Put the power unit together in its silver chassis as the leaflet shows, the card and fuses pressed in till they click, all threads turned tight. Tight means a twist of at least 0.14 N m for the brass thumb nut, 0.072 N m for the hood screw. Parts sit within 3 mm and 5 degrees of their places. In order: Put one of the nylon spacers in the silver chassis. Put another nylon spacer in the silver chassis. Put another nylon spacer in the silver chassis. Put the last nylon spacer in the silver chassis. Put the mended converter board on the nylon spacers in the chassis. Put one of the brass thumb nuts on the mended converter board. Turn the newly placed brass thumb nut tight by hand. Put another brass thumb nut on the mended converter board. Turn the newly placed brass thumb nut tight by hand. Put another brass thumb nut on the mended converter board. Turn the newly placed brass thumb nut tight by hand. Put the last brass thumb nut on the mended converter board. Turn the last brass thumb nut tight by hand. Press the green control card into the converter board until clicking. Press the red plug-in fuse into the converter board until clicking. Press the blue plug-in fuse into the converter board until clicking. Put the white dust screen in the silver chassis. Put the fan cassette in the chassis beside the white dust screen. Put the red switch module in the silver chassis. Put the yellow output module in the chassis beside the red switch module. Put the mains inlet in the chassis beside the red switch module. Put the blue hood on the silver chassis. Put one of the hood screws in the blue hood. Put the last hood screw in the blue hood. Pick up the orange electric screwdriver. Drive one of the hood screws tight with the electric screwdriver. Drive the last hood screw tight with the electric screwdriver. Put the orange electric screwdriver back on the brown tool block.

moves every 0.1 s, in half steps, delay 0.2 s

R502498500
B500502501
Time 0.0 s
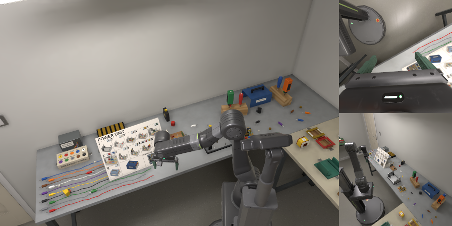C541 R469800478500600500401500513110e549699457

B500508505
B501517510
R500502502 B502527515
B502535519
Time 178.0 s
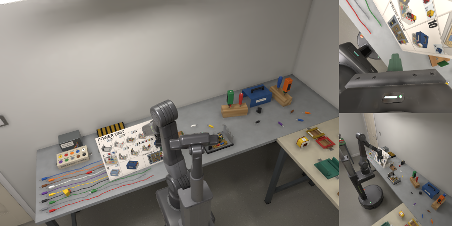C541 R457828533500600500507500600000e475697479

B500543500
B500537500
B500530500
B500524500
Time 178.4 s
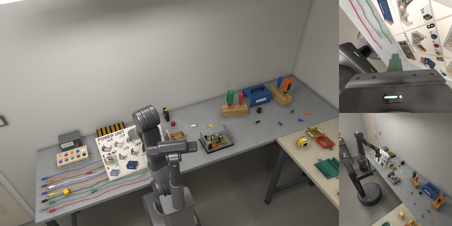C541 R438828526500600500507500600000e456697472

B500517500
B500510500
hold
hold
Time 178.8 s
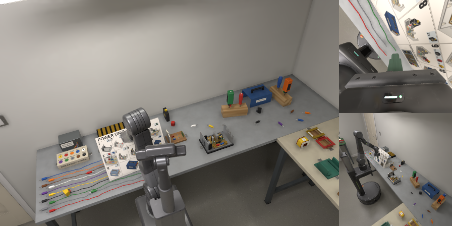C541 R429828523500600500507500600000e445697468

hold
hold
hold
R500490504500498500521
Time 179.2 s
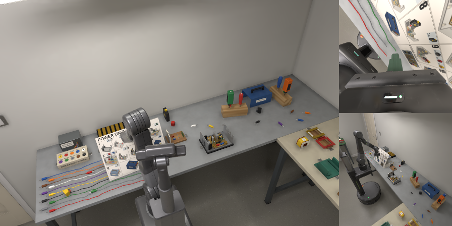C541 R429828523500600500507500600000e445697468

R499478512500496500500
R498460526500494500500
R497444538500490500500
R494422554500486500500
R491404563500482500500
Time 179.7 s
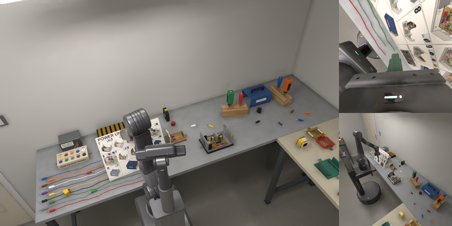C541 R429824526500600500504500600001e446697466

R490394569500482500500
R492394570500482500500
R492404568500482500500
R493420566500482498500
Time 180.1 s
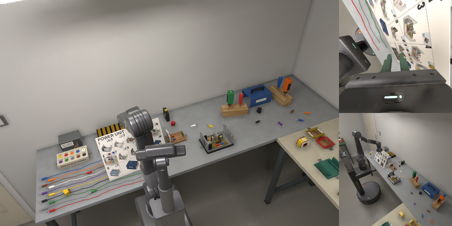C541 R427807537500600500494500600021e449696464

R492448568500480498500
R490474575500480500500
R489490589500476500500
R488500599500474500500
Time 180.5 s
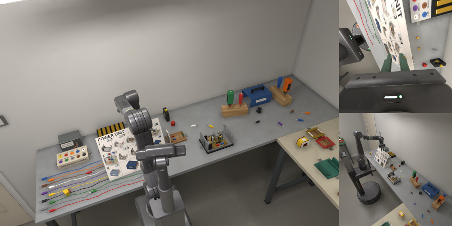C541 R425787553500600500479500598021e447697469

R488516593502476500500
R490534577502478500500
R493562560502482500500
R496590548500486500500
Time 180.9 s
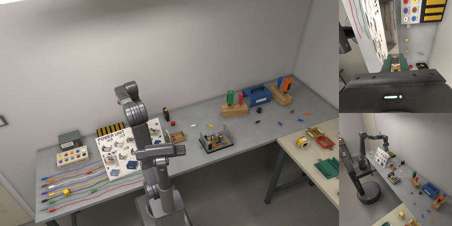C541 R423788573500600499462501592021e441703486

R495610542500488500500
R495622538502490500500
R496626528502492500500
R498624520502494502500
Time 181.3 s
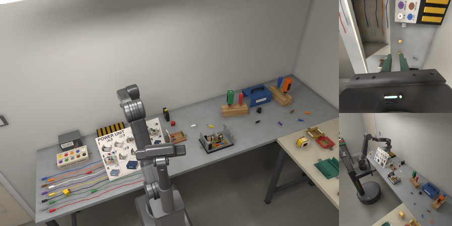C541 R421802584500600499452501588021e436711501

R499610512
R499594508500498500500
R500574504
R500560500502498500500
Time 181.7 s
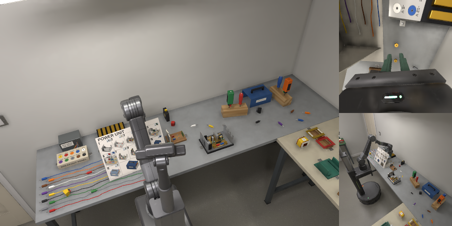C541 R421829590500600500447500585021e432721514

R500538498
R500522498
R500510498
hold
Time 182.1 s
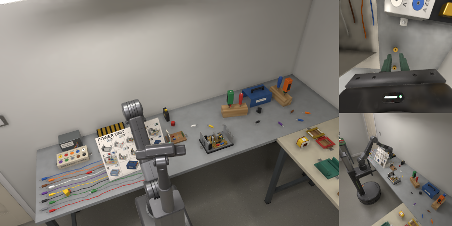C541 R420845591500600500446500584021e430727520

hold
hold
hold
R500504498500500500509
R500514498
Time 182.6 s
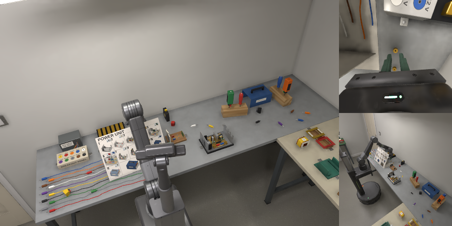C541 R420847591500600500446500584021e429727521

R500530498
R500540498
R500542498
R500536498
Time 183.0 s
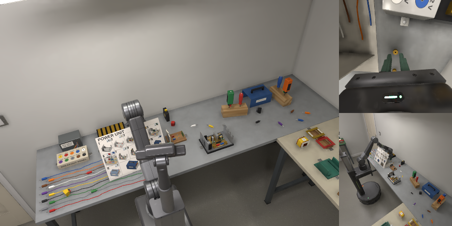C541 R420850591500600500446500584021e429729523

R500526498
R500514498
R500506498
hold
